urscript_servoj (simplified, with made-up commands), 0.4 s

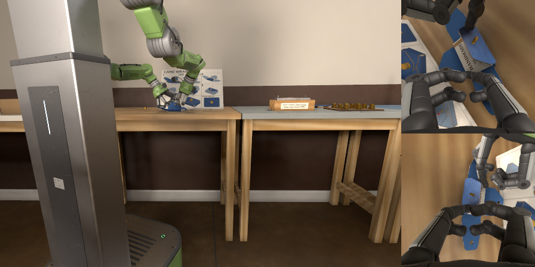R joints -3 -26 60 57 60 -93 5, 484 -44 845, 20 54 -82, 88 27 39, 0, tips 0 0 147, 18 11 109, -18 11 109, -18 -11 108. L joints -5 -2 19 80 57 -93 4, 525 35 823, 25 -50 -83, -82 34 -46, 0, tips 0 0 147, 18 -11 109, -18 -11 108, -18 11 108. Torso joints 768. Base. Camera -489 -603 909, 89 39 -21, 40 -92 -1
right: servoj([-0.0523, -0.4597, 1.0429, 1.0023, 1.0543, -1.6190, 0.0832])
right: rq_move(255)
right: set_thumb([0.000, 0.000, 0.147])
right: set_index([0.018, 0.011, 0.109])
right: set_middle([-0.018, 0.011, 0.109])
right: set_ring([-0.018, -0.011, 0.108])
left: servoj([-0.0957, -0.0398, 0.3266, 1.3917, 0.9943, -1.6265, 0.0734])
left: rq_move(255)
left: set_thumb([0.000, 0.000, 0.147])
left: set_index([0.018, -0.011, 0.109])
left: set_middle([-0.018, -0.011, 0.108])
left: set_ring([-0.018, 0.011, 0.108])
set_torso([0.768])
set_base([0.000, 0.000, 0.0000])

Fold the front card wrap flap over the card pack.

right: servoj([-0.0537, -0.4160, 1.0201, 0.9695, 1.0500, -1.6054, 0.0723])
right: set_middle([-0.018, 0.010, 0.109])
right: set_ring([-0.018, -0.011, 0.109])
left: servoj([-0.0952, -0.0377, 0.3240, 1.3867, 0.9925, -1.6269, 0.0720])
left: rq_move(251)
left: set_thumb([0.000, 0.008, 0.150])
set_base([0.000, 0.000, -0.0003])
